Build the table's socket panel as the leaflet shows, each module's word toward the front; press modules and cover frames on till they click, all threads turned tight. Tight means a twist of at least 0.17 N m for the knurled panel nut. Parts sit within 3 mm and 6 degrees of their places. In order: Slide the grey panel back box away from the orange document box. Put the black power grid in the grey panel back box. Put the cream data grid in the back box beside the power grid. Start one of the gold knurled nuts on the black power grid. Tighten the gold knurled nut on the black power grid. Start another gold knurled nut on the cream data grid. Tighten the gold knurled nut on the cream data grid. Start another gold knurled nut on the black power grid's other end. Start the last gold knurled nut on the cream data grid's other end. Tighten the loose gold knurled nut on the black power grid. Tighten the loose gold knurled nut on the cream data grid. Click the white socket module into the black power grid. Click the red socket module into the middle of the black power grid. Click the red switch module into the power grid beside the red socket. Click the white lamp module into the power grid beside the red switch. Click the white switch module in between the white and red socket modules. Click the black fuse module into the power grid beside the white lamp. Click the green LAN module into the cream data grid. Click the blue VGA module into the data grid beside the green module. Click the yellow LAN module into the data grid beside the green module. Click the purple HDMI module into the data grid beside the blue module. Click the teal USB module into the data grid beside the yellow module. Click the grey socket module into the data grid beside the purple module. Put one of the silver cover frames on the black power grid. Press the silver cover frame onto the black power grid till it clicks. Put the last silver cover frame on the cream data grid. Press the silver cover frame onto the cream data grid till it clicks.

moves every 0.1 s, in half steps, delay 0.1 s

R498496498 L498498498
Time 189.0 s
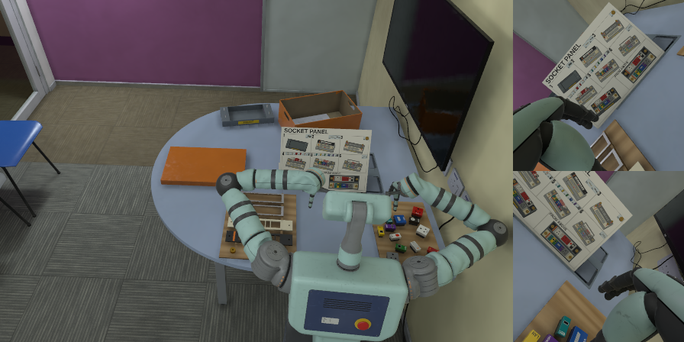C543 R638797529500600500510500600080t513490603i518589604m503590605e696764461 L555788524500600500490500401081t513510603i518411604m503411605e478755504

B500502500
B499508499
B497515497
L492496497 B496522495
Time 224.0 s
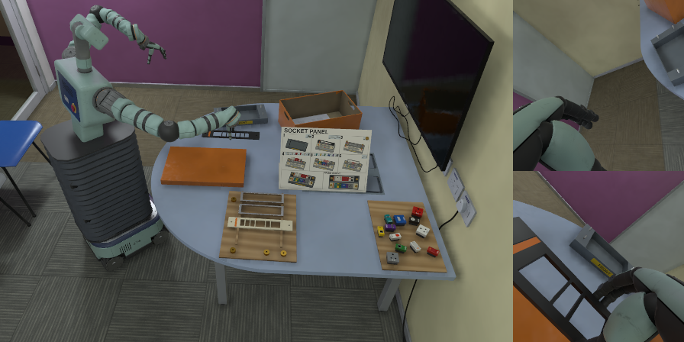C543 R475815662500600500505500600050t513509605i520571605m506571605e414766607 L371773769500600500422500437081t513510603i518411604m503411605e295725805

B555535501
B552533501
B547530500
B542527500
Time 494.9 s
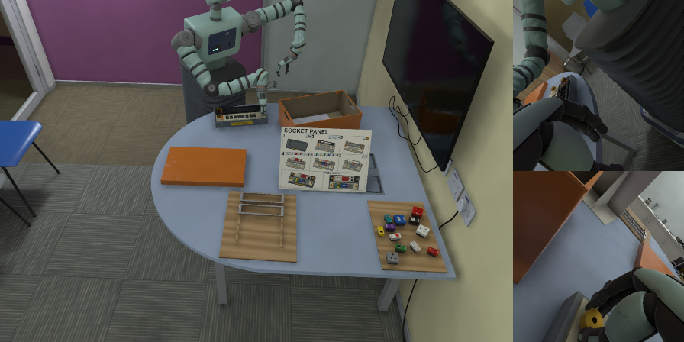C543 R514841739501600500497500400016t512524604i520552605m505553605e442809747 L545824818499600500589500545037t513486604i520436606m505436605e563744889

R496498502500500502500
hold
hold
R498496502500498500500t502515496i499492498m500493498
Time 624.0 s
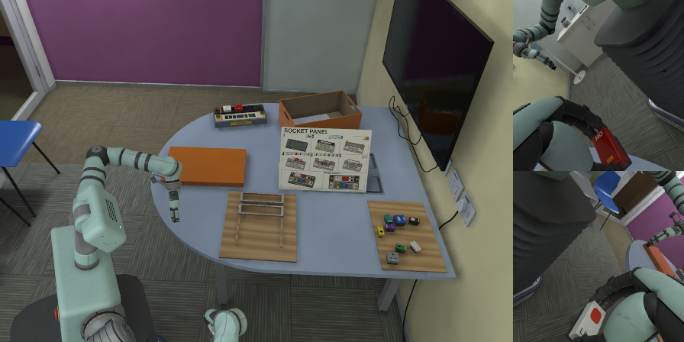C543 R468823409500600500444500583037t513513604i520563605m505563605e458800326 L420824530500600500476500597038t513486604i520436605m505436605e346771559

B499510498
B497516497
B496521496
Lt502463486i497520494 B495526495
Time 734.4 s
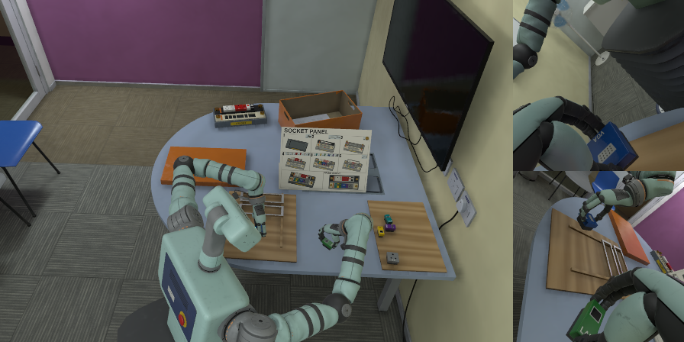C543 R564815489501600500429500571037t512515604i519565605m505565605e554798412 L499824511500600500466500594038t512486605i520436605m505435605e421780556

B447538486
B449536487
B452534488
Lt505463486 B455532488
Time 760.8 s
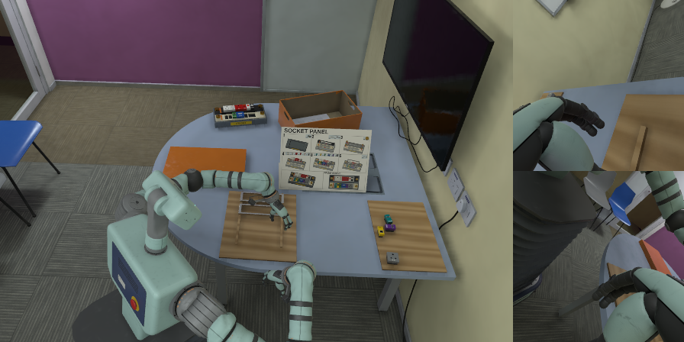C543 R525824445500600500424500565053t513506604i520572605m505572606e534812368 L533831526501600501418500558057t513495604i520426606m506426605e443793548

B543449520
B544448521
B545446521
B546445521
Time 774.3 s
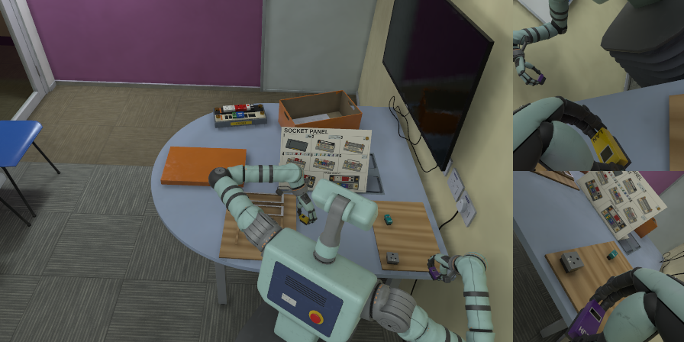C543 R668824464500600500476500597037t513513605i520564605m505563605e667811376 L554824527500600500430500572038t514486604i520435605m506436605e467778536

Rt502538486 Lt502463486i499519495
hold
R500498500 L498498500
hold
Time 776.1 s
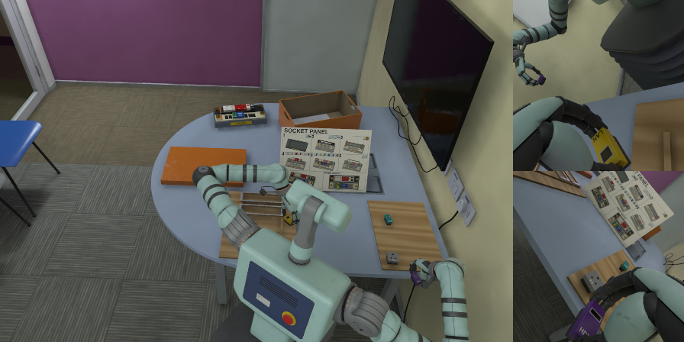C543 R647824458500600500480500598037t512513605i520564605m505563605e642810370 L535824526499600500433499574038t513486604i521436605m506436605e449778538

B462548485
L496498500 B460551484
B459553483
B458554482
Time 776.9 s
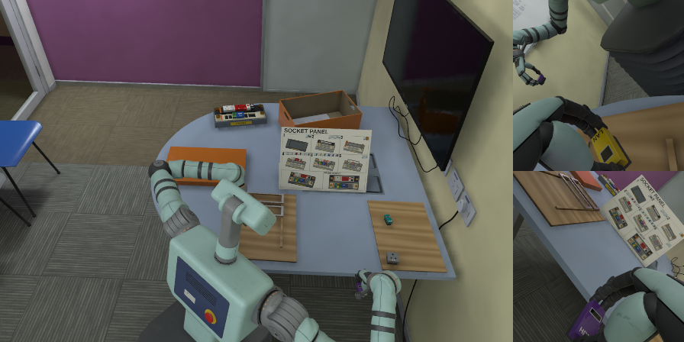C543 R592824446500600500490500599037t512513605i520564605m505563605e579811360 L488824525500600500441500581038t514486604i521436605m506436605e404778547

B458554482
B459552483
B461549484
B464546485
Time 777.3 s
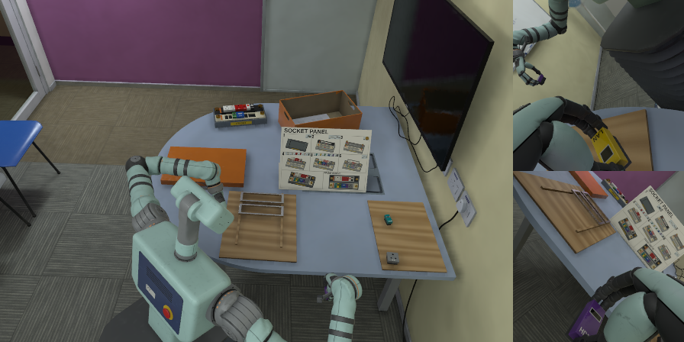C543 R560824442500600500496500600037t512513605i520564605m505563605e538811357 L461824528500600500446500584038t514486604i521436605m506436605e376778554

B466543486
B469539487
B473535489
B477530490
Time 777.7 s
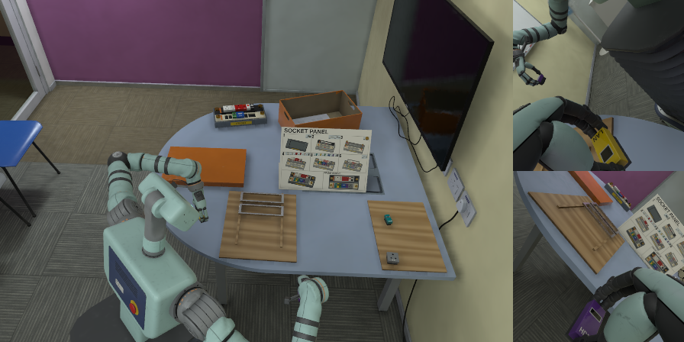C543 R538824440500600500500500600037t512513605i520564605m505563605e513811356 L442824530500600500450500586038t514486604i521436605m506436605e360778560

B481524492
B485519494
B489514496
B493508497
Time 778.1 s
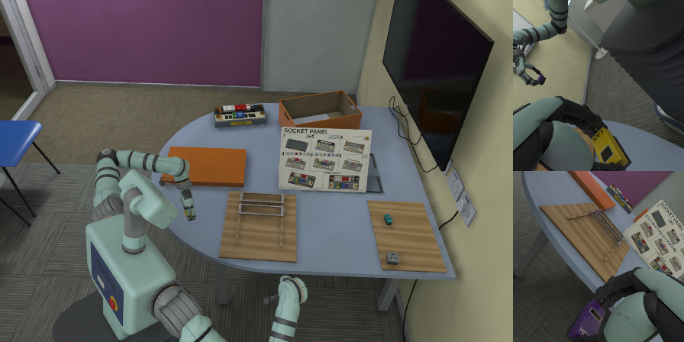C543 R526824440500600500502500600037t512513605i520564605m505563605e503811356 L433824532500600500452500587038t514486604i521436605m506436605e353778563

hold
B500504499
B500511497
B498518495
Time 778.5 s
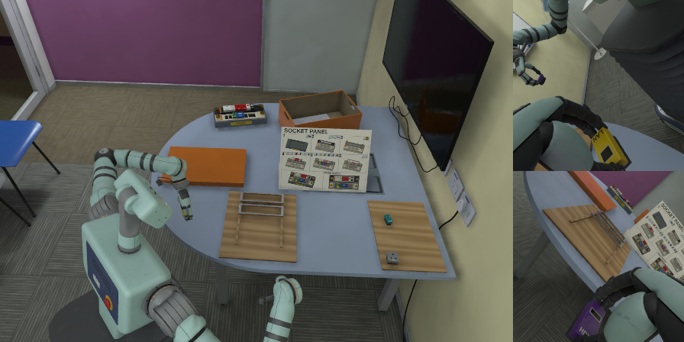C543 R524824440500600500503500600037t512513605i520564605m505563605e499811356 L431824532500600500452499588038t514486604i521436605m506436605e350778564

B497525494
B497532492
B497538490
B497544489
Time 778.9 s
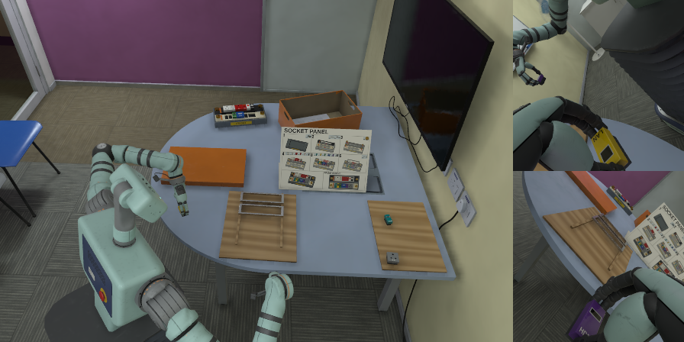C543 R516824445500600500505500600037t512513605i520564605m505563605e490810362 L425824539500600500454500589038t514486604i521436605m506436605e345778572

B496549488
B495554487
B495559485
B495563484
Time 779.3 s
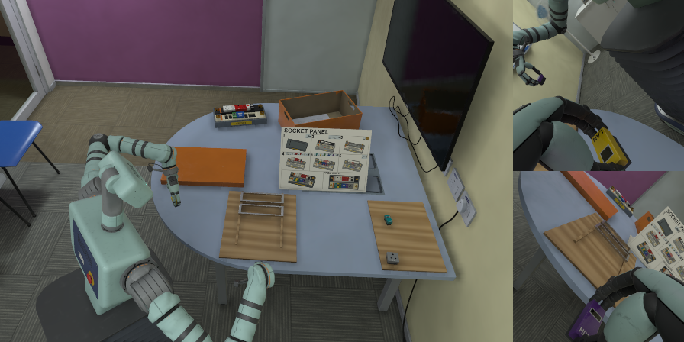C543 R503824456500600500508500600037t512513605i520564605m505563605e473811374 L415824553500600500457499590038t514486604i521436605m506436605e336778589

B495566484
B495567483
B494569482
B494571482
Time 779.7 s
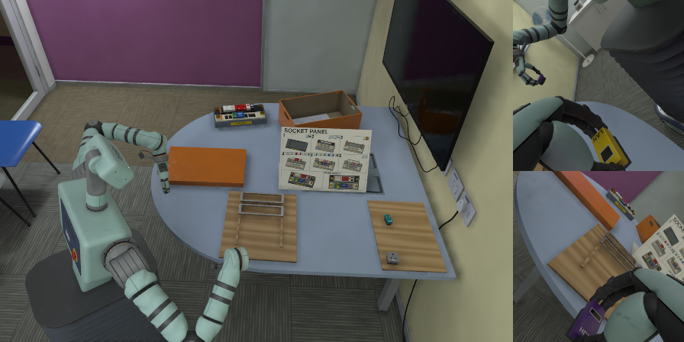C543 R484824472500600500513500599037t512513605i520564605m505563605e451811391 L401824573500600500462500592038t514486604i521436605m506436605e325778613

B494572482
B495571483
B495570483
B494568483
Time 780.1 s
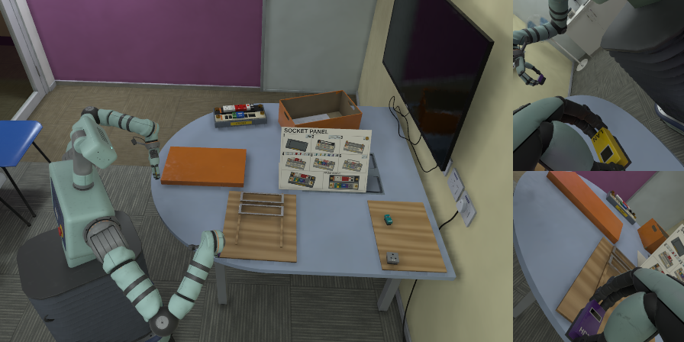C543 R464824490500600500519500598037t512513605i520564605m505563605e427811411 L388824595500600500467500594038t514486604i521436605m506436605e314778640

B494565483
B495562484
B496559485
B496554487
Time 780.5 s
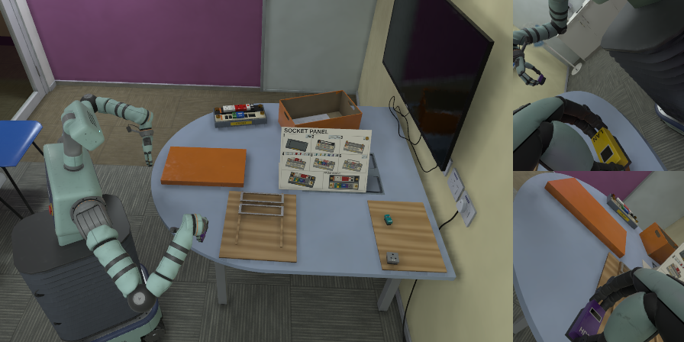C543 R448824507500600500524500597037t512513605i520564605m505563605e406811430 L376824617500600500472500596038t514486604i521436605m506436605e305778664

B496549488
B496544489
B496538490
B497531492
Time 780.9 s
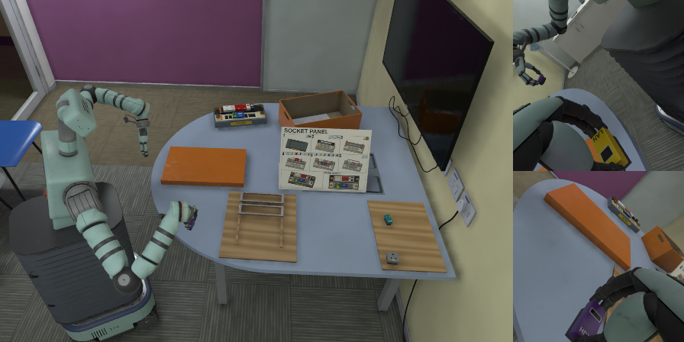C543 R436824521500600500528500596037t512513605i520564605m505563605e391811446 L369824634500600500475500597038t514486604i521436605m506436605e299778684

B498525494
B499519495
B499511497
Rt503538485m500481494 B500505499
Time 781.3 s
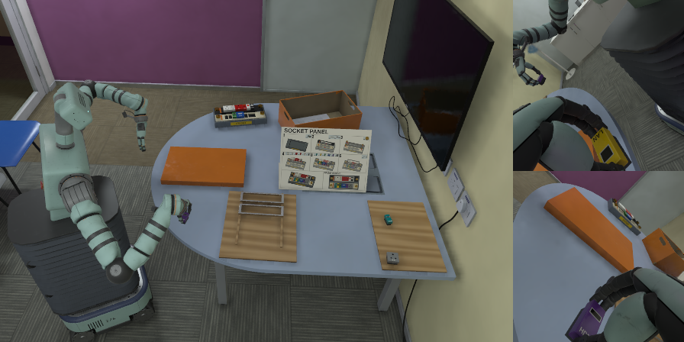C543 R429824529500600500530500596037t512513605i520564605m505563605e383811454 L365824642500600500477500597038t514486604i521436605m506436605e296778694

B501504499
B504509497
B507516496
B510523494
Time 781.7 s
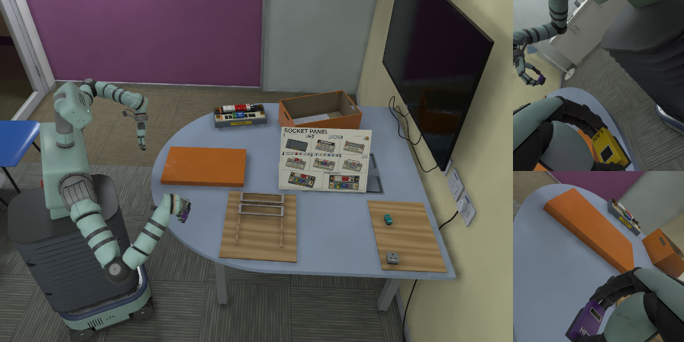C543 R429824530500600500530500595037t512514604i520564605m506564606e382811457 L365823644500600501478499598038t514486604i521436605m506436605e296778697

B512529492
B515535490
B518541489
B520546488
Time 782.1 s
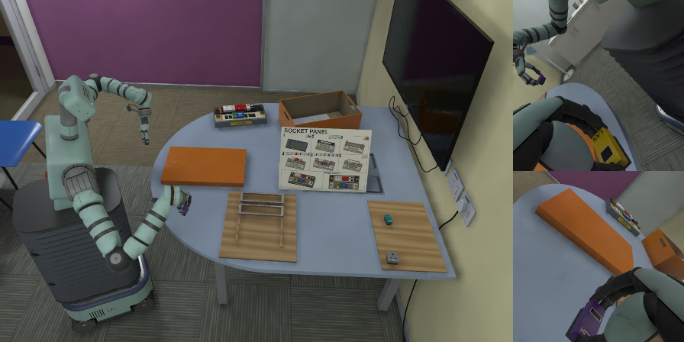C543 R428824541500600500532500595037t512514604i520564605m506564606e380810468 L367824656500600500480500598038t514486604i521436605m506436605e299778711

B522551486
B524555485
Rt505537486 B525558484
B526560483
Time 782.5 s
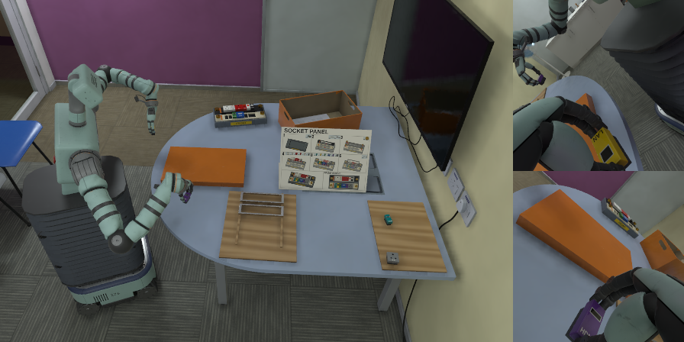C543 R428824559500600500536500593037t512514604i520564605m506564606e377811489 L371824677500600500484500599038t514486604i521436605m506436605e306778735

B528563483
B528564483
B528565482
B528565482
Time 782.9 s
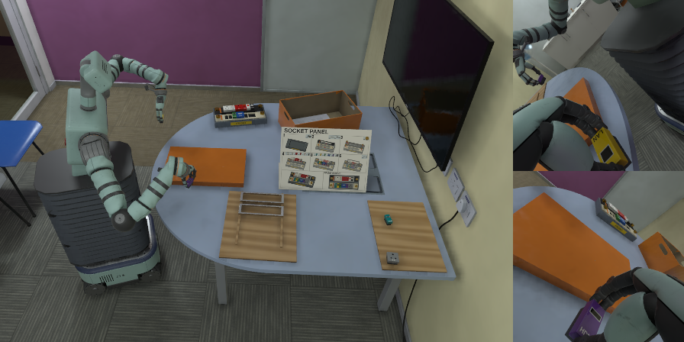C543 R428824583500600500541500591037t512514604i520564605m506564606e374811515 L378824703500600500490500599038t514486604i521436605m506436605e316778764

B528565483
B528563483
B527560483
B525557485
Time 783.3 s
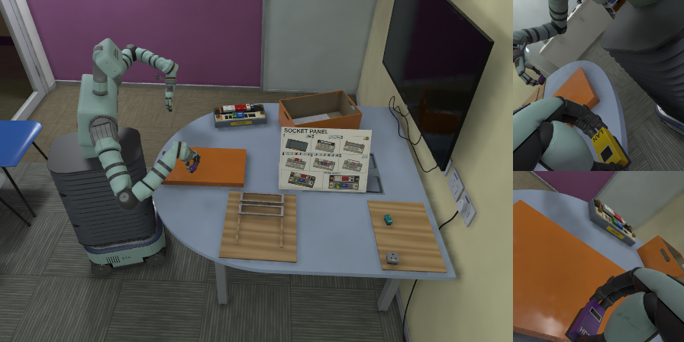C543 R430824607500600500546500589037t512514604i520564605m506564606e372811542 L387824730500600500495500600038t514486604i521436605m506436605e328778794

B523554486
B521550486
B519545487
B517540489
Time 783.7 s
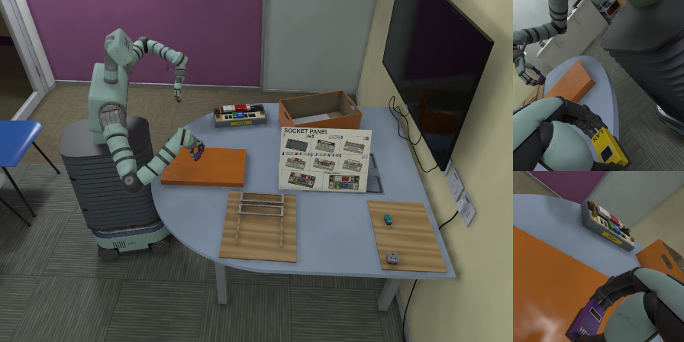C543 R433824627500600500550500587037t512514604i520564605m506564606e371810564 L395824752500600500500500600038t514486604i521436605m506436605e339778818

B515534491
B512528493
Rt505538486 B509522494
B507515496
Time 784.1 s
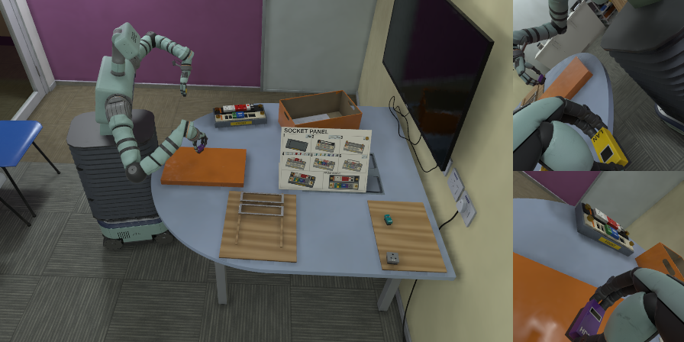C543 R435824640500600500552500585037t512514604i520564605m506564606e372811579 L401824766500600500502500600038t514486604i521436605m506436605e347778834

B504508498
hold
hold
hold
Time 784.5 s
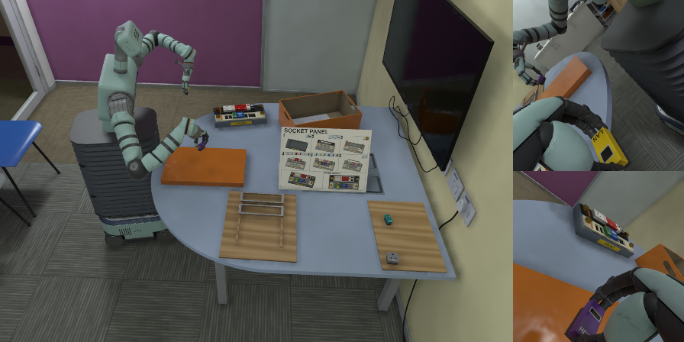C543 R436824644500600500553500585037t513514604i520564605m506564606e372811583 L403824770500600500503500600038t514486604i521436605m506436605e349778838

hold
hold
hold
hold
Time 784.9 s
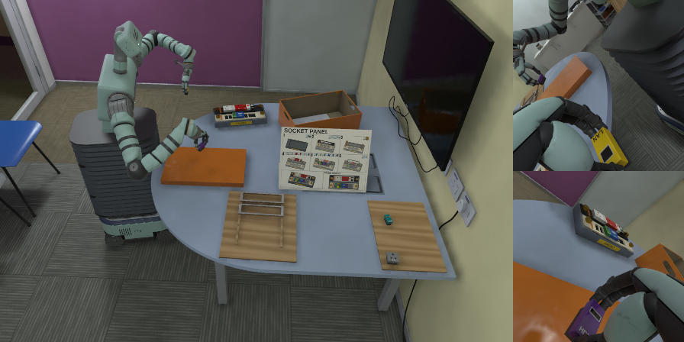C543 R436824643500600500553500585037t513514604i520564605m506564606e372811583 L402824770500600500503500600038t514486604i521436605m506436605e349778838

hold
L515498490500498500500
L537502478500496498500
L558504466500496498500
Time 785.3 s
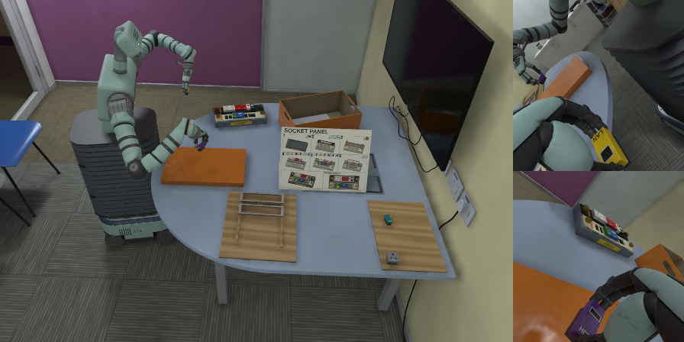C543 R436824643500600500553500585037t513514604i520564605m506564606e372810583 L404824769500600500503500600038t514486604i521436605m506436605e351779837

L575504456500494498500
L584504448500492496500
L586504449501492494500
L586504449501492494500
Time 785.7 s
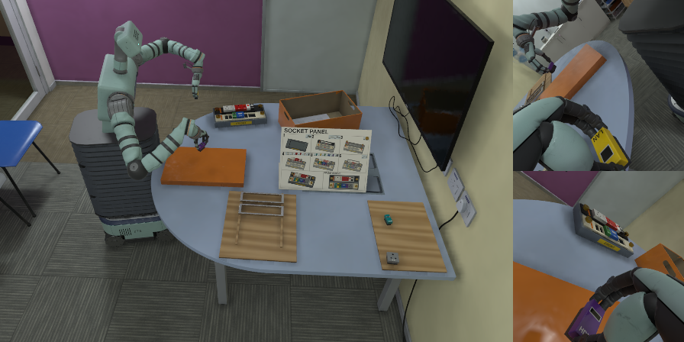C543 R436824643500600500553500585037t513514604i520564605m506564606e372810583 L420826760501600500498500600038t514486604i521435605m506436605e367787830

L586504447500492496500
L586504447500492496500
L588504449501492494500
L588504449499492494500
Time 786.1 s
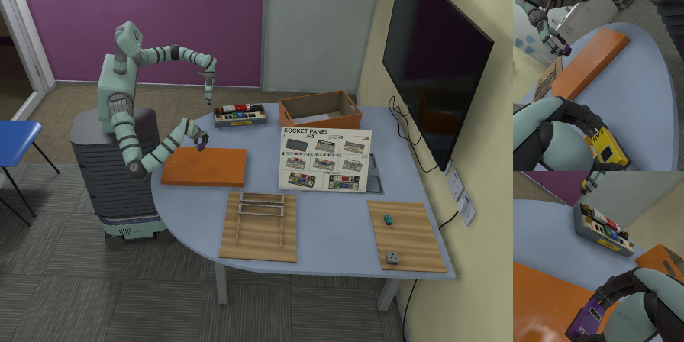C543 R436824643500600500553500585037t513514604i520564605m506564606e372810583 L439827748502600501493499600038t514486604i521435605m506436605e383791817

L586506449499492494500t502463486i497519496
L581508452501492494500
L571508457501492494500
L551512469501494494500
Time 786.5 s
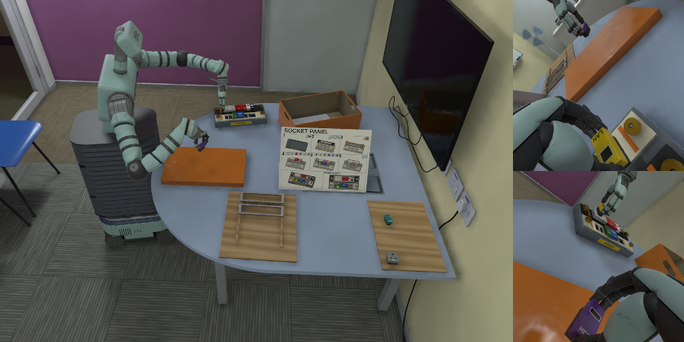C543 R436824643500600500553500585037t513514604i520564605m506564606e372810583 L458830737504600501488500599038t513486604i520435605m506436605e396792800

L532516481
L515510492
L502502500500498498500
hold
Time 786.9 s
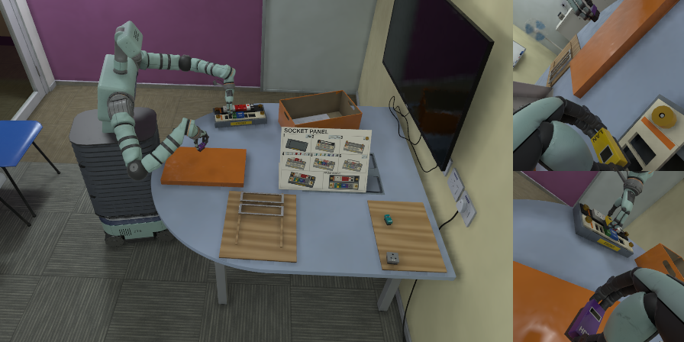C543 R436824643500600500553500585037t513514604i520564605m506564606e372810583 L467833732505600501485500599038t513486604i519435606m506436605e401793791

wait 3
L498496502
hold
L498496504
hold
